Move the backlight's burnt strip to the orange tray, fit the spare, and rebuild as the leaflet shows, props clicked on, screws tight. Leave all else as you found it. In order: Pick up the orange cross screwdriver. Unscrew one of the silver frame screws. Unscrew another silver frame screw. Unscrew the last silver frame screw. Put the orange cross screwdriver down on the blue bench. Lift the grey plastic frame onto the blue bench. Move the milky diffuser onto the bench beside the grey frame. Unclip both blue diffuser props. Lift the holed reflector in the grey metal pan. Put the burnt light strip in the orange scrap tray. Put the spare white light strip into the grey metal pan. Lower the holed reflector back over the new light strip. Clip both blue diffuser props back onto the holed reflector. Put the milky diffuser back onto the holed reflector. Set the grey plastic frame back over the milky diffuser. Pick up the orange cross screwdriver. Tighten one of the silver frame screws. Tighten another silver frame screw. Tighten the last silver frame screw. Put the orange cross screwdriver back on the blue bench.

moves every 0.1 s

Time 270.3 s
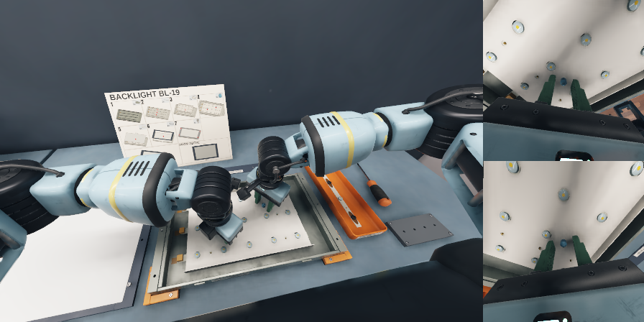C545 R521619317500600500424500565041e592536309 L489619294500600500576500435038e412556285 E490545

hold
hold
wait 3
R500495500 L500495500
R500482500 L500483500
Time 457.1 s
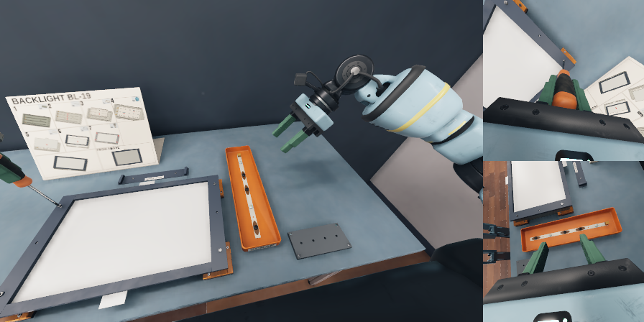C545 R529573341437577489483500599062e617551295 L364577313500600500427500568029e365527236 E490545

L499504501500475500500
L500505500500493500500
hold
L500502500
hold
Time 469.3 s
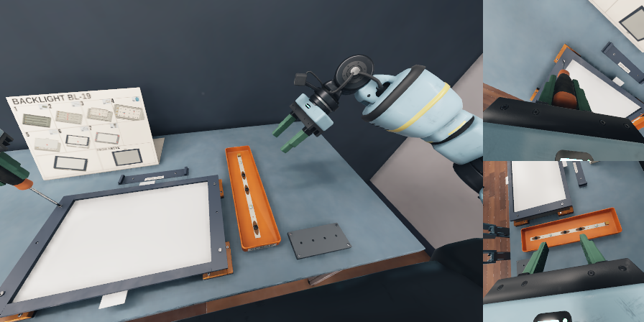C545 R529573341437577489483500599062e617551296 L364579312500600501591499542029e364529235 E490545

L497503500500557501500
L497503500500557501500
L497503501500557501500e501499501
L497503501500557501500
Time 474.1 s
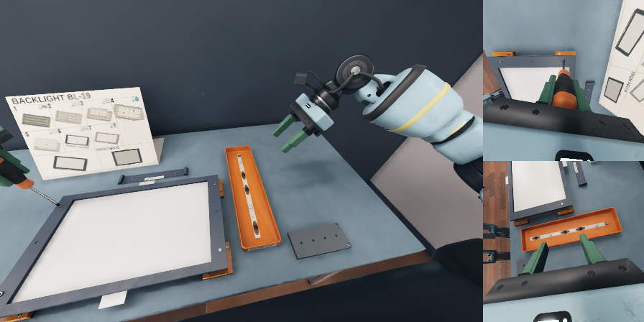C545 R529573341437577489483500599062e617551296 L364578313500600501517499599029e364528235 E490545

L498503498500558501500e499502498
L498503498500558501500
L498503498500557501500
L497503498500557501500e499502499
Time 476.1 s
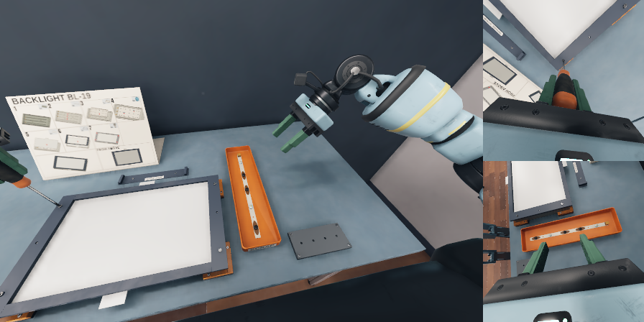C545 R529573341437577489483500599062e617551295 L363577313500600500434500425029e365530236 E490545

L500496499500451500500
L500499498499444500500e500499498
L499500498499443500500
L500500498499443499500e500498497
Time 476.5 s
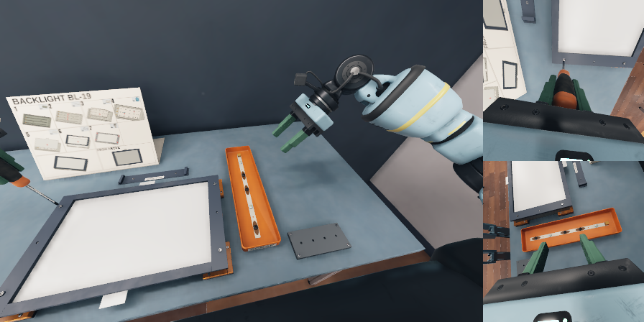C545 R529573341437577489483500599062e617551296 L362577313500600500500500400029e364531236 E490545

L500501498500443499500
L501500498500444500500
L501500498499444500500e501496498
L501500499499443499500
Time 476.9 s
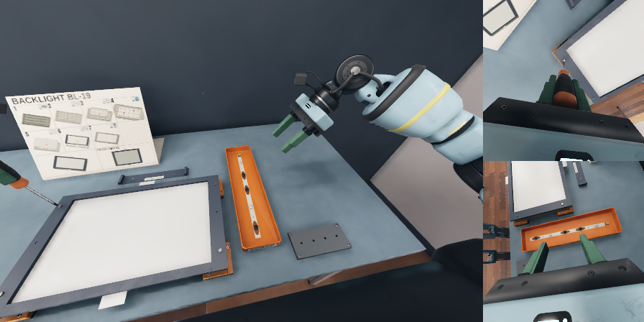C545 R529573341437577489483501599062e617551295 L363577312500600500582500443029e364529235 E490545

L502500499500443499500
L502499499500444500500
L502501500499443500500e501496499
L502501501500443499500
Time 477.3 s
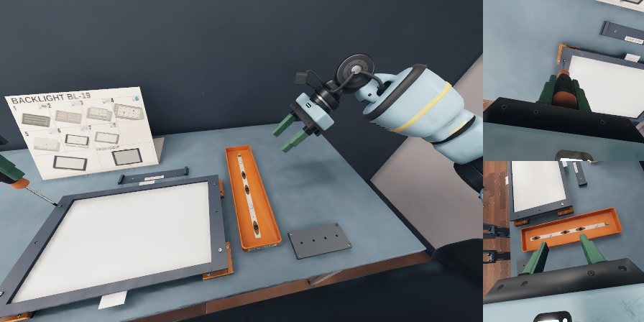C545 R529573341437577489483500599062e617551296 L364577312500600500597500525029e364529235 E490545

L502500501500444499500
L502501500499444500500
L501500501499443500500e502495501
L501500502500443500500
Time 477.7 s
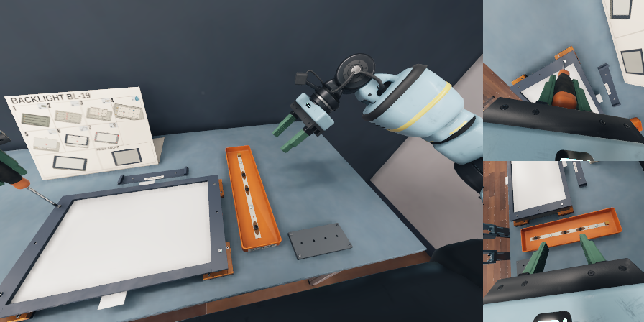C545 R529572340437577489483501599062e617551295 L364577312500600499545500589029e365527235 E490545

L501499502500444500500
L501499502500443499500
L500501502500441499500e501496500
L499501502500441500500
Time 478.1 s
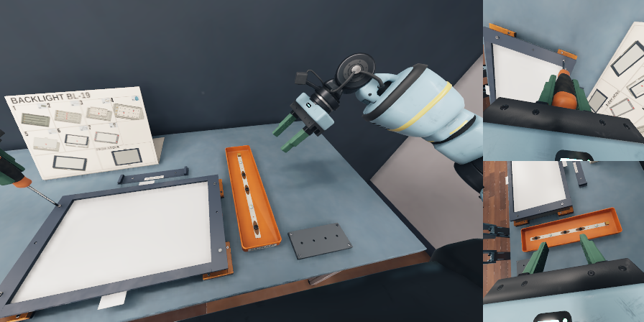C545 R529573341437577489483500599062e617551295 L364577313500600500461500592029e365527236 E490545

L499500502500441500500
L500503501499452500500
L500504501500475500500
L500505500
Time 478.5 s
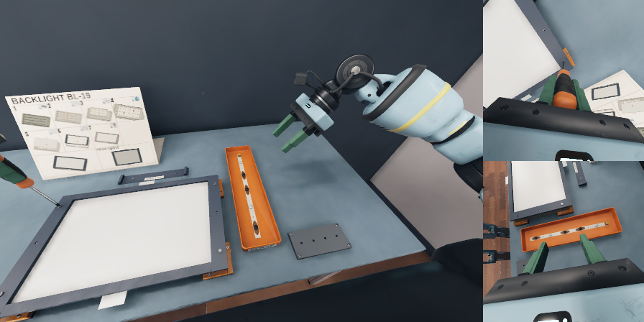C545 R529573341437577489483500599062e617551295 L364579313500600500418500558029e365527236 E490545

hold
hold
L499503500
hold
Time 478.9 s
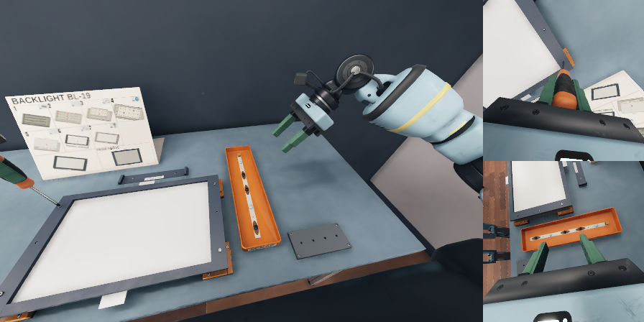C545 R529573341437577489483500599062e617551296 L364579313500600500418500558029e365527236 E490545

L500503500500511500500
L500503499500535500500e500499499
L500503498500553500500
L500503498500559501500
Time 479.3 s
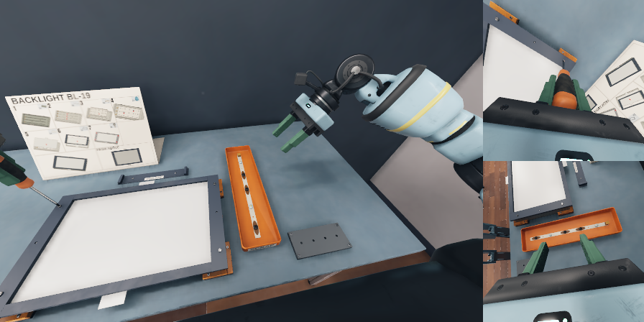C545 R529573341437577489483500599062e617551296 L364578313500600500461500592029e365527236 E490545

L500503497500560501500e498504498
L499503497500559500500
L498503498500558500500e499502497
L498503498500558501500
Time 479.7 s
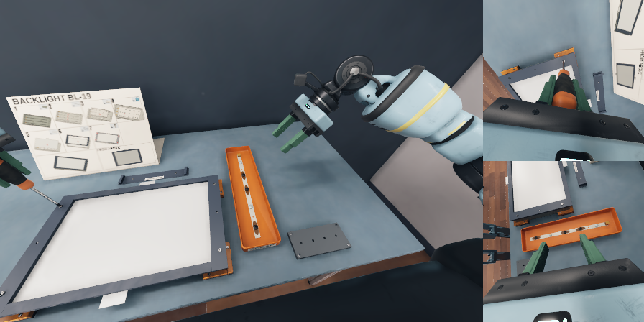C545 R529573341437577489483500599062e617551296 L364579312501600501545499589029e364529235 E490545

L498503498500558501500
L498503498500557501500e500500501
L497503499500557501500
L497503499500558501500
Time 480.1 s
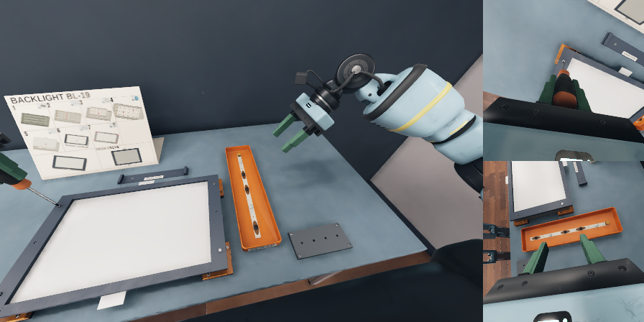C545 R529572340437577489483500599062e617551295 L364578311501600501597499524029e364529234 E490545

L497503500500558501500
L497503500500557501500e500500500
L497503500500557501500
L497503501500558501500
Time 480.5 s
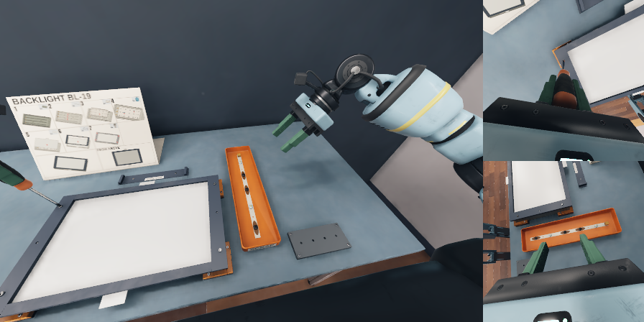C545 R529573341437577489483500599062e617551296 L363579312501600500582499443029e364530235 E490545

L498503501500558501500e501500502
L498503502500557501500
L499503502501557501500
L499503502501557501500
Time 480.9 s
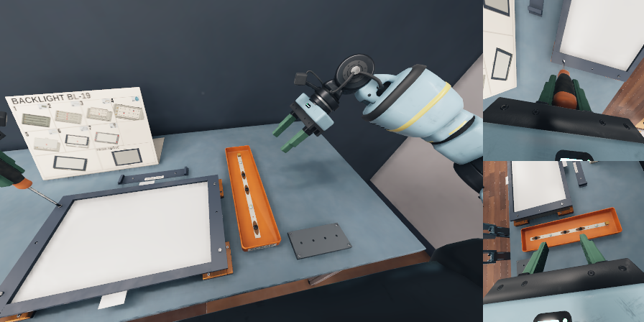C545 R529573341437577489483500599062e617551296 L363579313501600500510500401029e364531236 E490545

L499503502501557501500e500502502
L500503502500558501500
L500503502501559501500e500501501
L500500501501544501500
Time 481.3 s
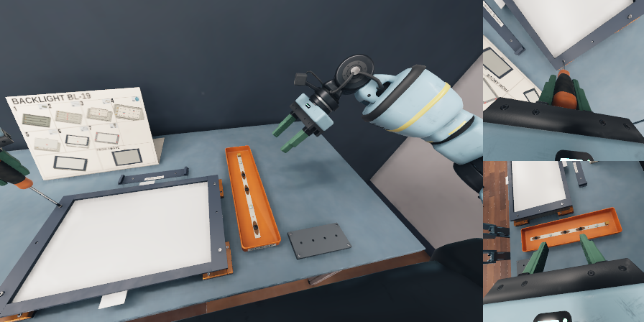C545 R529573341437577489483500599062e617551296 L363579313500600500433500426029e364532237 E490545

L500495501500520500500
L499493500500490500500
L499494499500461501500e501494498
L499497498499446500500
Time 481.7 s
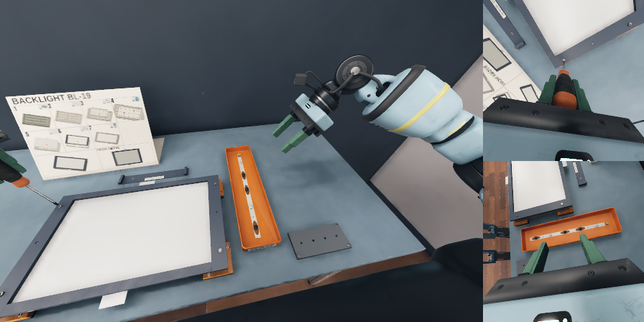C545 R529573341437577489483500599062e617551295 L362577313500600500457500410029e365530236 E490545

L500499498499443499500
L500501498500444499500
L500501498500444500500e499499496
L501500498499444500500
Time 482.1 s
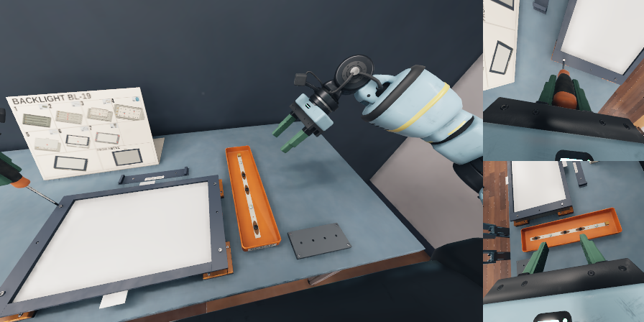C545 R529573341437577489483500599062e617551296 L362577312500600500529500404029e364531236 E490545

L501500499499443499500
L501501499499443499500e501497498
L501500499500443500500
L502499499500444500500
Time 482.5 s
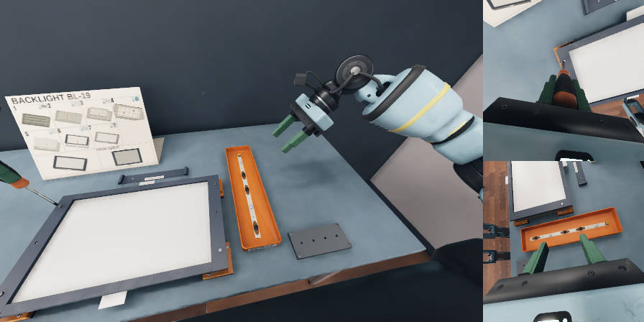C545 R529573341437577489483500599062e617551295 L363577312500600500595500469029e364529235 E490545

L502499499500444500500
L502501499499443499500e501496499
L502501500499443499500
L502500501500443500500
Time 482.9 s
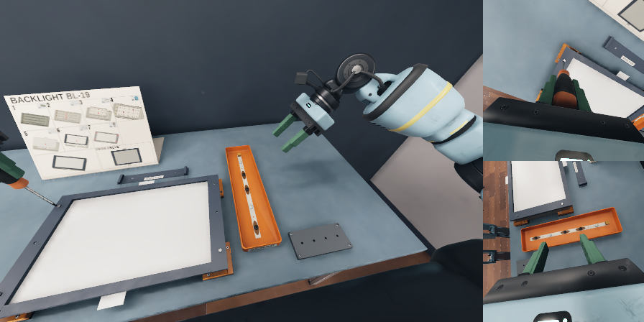C545 R529572340437577489483500599062e617551295 L364577311500600500586500552029e365528234 E490545

L502499502500443500500
L501501501500443499500e501496502
L501501502500444499500
L501500502500444500500
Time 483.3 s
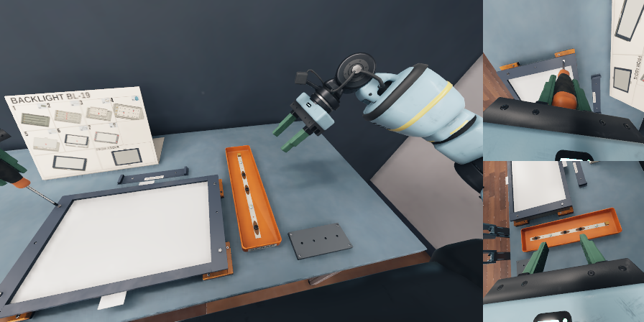C545 R529572340437577489483500599062e617551295 L364577312500600500518500598029e365527235 E490545

L501500502499442500500
L500500502500441500500e501497502
L499500502500441500500
L499500501500442499500e501496501
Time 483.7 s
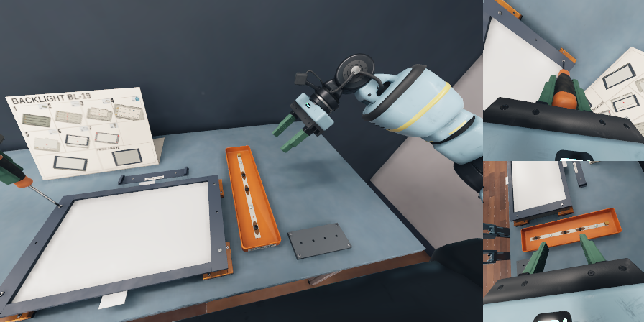C545 R529573341437577489483500599062e617551296 L364578313500600500435500576029e365527236 E490545

L499504500500460499500
L500505501500484500500
L500505500
L500503500
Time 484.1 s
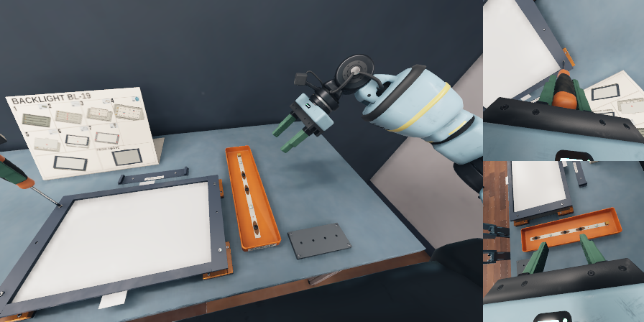C545 R529573341437577489483500599062e617551296 L364579314500600500418500558029e365527236 E490545

hold
hold
L500503499500524500500
L500503498500548500500
L500503498500557500500e499502498
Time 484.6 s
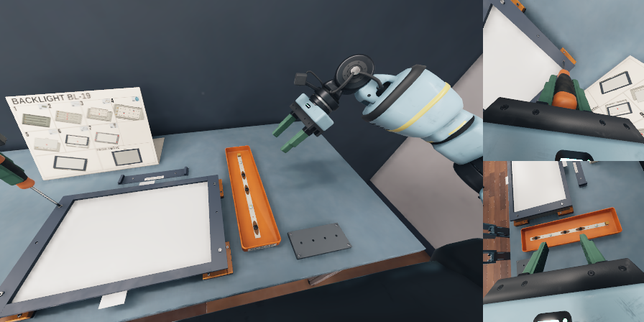C545 R529573341437577489483500599062e617551296 L364579313500600500443500582029e365528236 E490545

L500503498500557501500
L500503497500558501500
L499503497500558501500e499501499
L498503498500558500500
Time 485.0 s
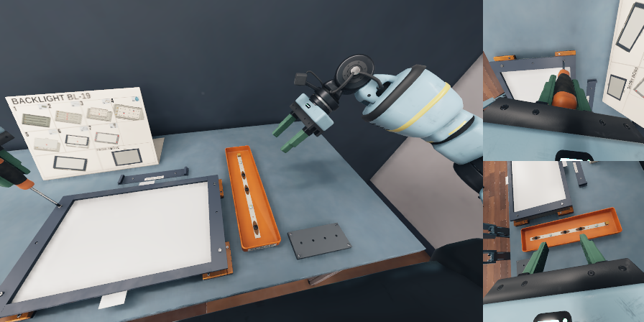C545 R529573341437577489483500599062e617551296 L364579312500600501524499597029e364528235 E490545

L498503498499558501500
L498503498500558501500
L497503498500558501500e499502499
L497503499500557501500
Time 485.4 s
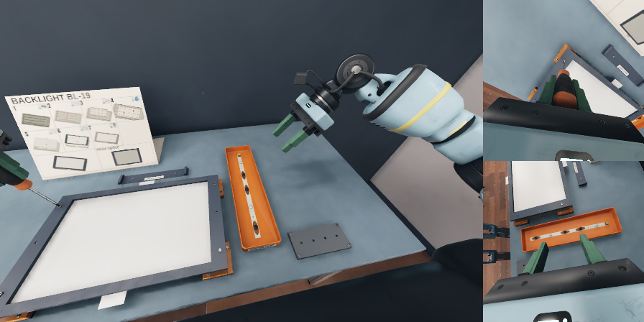C545 R529573341437577489483500599062e617551296 L364579312501600501589499546029e364529234 E490545

L497503499500557501500
L497503500500558501500e500502502
L497503500500558501500
L497503501500558501500e501499503
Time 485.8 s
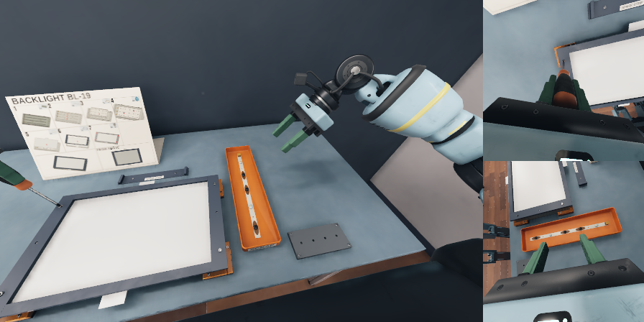C545 R529573341437577489483500599062e617551296 L363579312501600500593500463029e364530235 E490545

L497503501500558501500
L498503501500558501500
L498503501501557501500
L498503502501557501500e500501501
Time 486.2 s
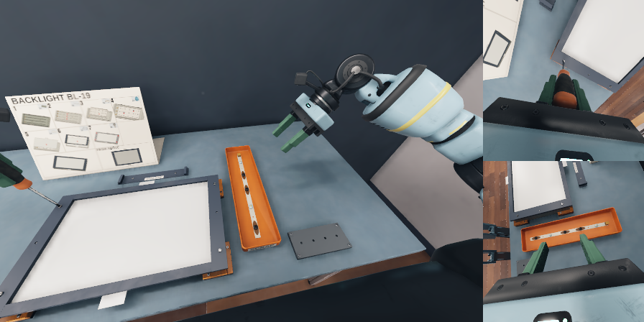C545 R529573341437577489483500599062e617551295 L363579312501600500543500410029e364531235 E490545

L499503502500558501500
L500503502500558501500
L500503502500557501500e501501502
L500503501501557501500
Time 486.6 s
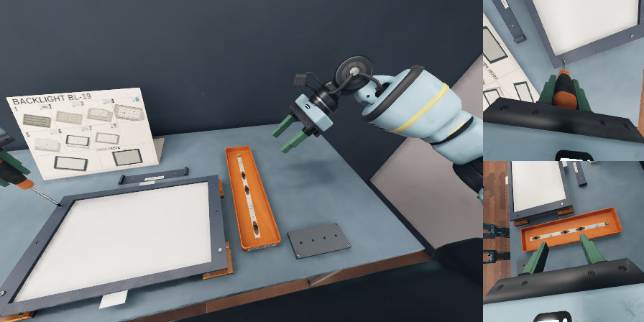C545 R529574341437577489483500599062e617551296 L363579313500600500460500408029e364532237 E490545

L501503501501558501500
Re500500501 L501503501500558501500e500500501
L501503501500554501500
L500503500500534500500
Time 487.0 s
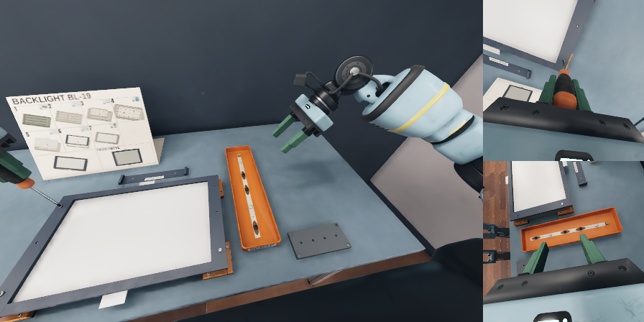C545 R529573341437577489483501599062e617551296 L363579314500600500403500478029e364531237 E490545

L499503500500513500500
hold
hold
L500503500500497500500
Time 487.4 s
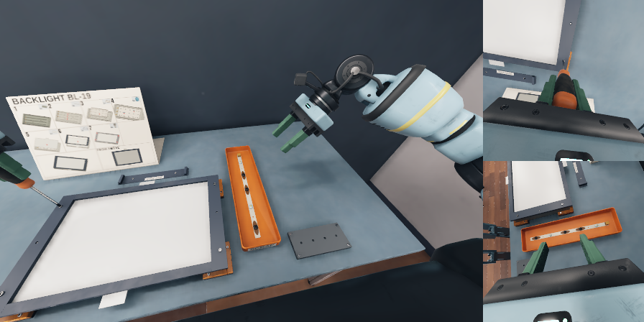C545 R529573341437577489483500599062e617551296 L363579314500600500401500488029e364532237 E490545

L499502500500493500500
L499498500500494500500
L499494500500494500500
L499493500500475500500
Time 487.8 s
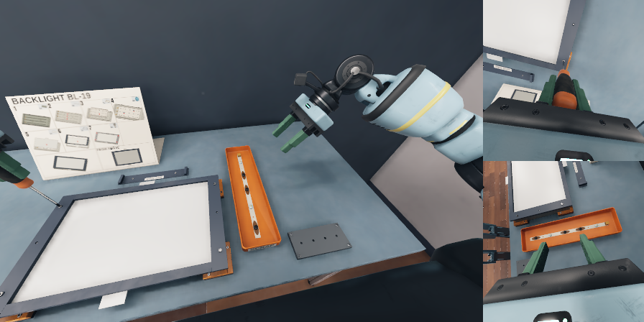C545 R529573341437577489483500599062e617551295 L363578313500600500402501479029e365531237 E490545

L499496499499453500500e502494500
L499499499499444500500
L499500499500442500500
L499501498500441500500
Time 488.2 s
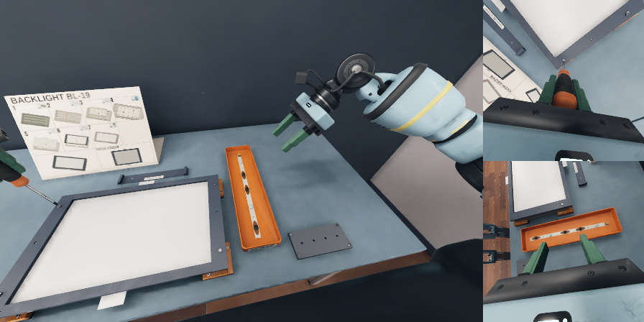C545 R529572340437577489483500599062e617550295 L363576313500600500445500416029e365530236 E490545

L499502498499441499500e500498498
L499502498499442499500
L500501499500445500500
L500505499500465500500
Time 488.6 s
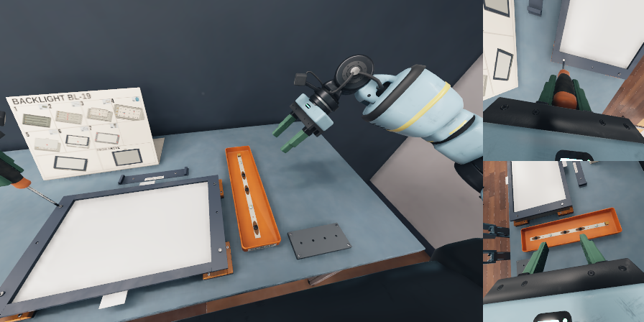C545 R529573341437577489483500599062e617551295 L362578312500600500528500404029e364531236 E490545

L500506500
hold
hold
hold
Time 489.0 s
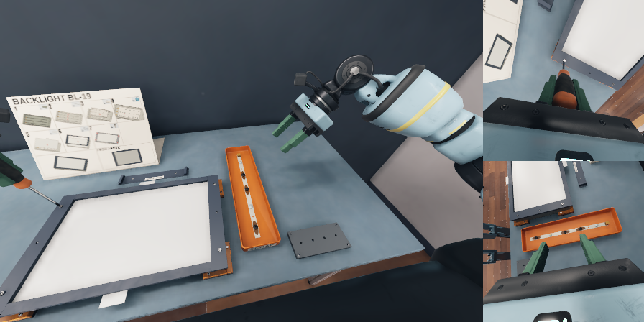C545 R529573341437577489483500599062e617551296 L362578313500600501538501408029e364531236 E490545

L500506500499506499500
L500506500499512500500
L500506500500515500500e500500500
L499506500500516499500e500498498
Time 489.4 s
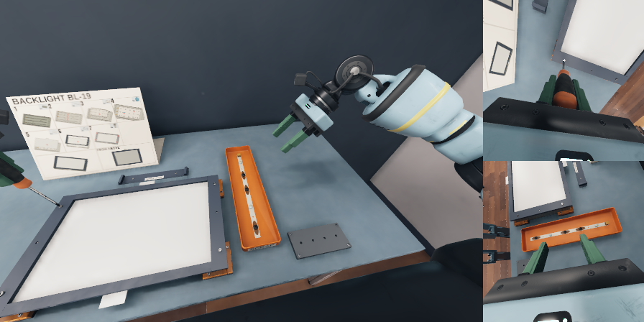C545 R529573341437577489483500599062e617551296 L362578313499600500526501403029e364530236 E490545

L499506500500516499500
L499503501500515500500
L499503501500515501500
L500503501500516501500
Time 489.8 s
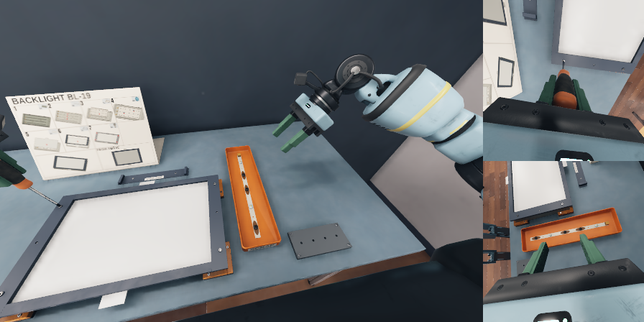C545 R529573341437577489483500599062e617551296 L362579313501600500505500400029e364530236 E490545

L499503501500517501500
L499503501500516501500
L499503500500512500500
L499503500500509501500
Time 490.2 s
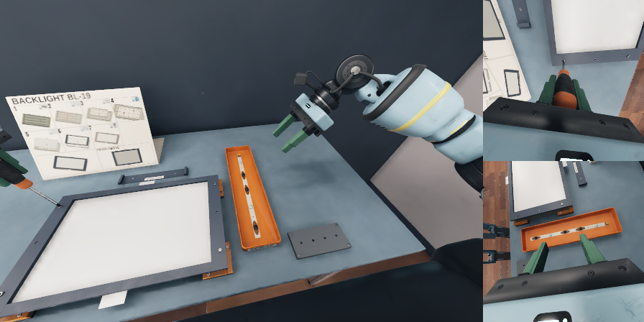C545 R529573341437577489483500599062e617551296 L362579313501600500486500401029e364531236 E490545

L500500500500499500500
hold
hold
hold
hold
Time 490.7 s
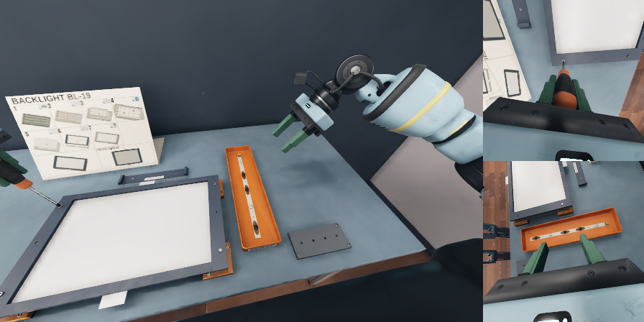C545 R529573341437577489483500599062e617551295 L362579313501600500487500401029e364531236 E490545

R500500500500500500503 L500496500
L500490500
L504480501500498500500
L511474502500494501500
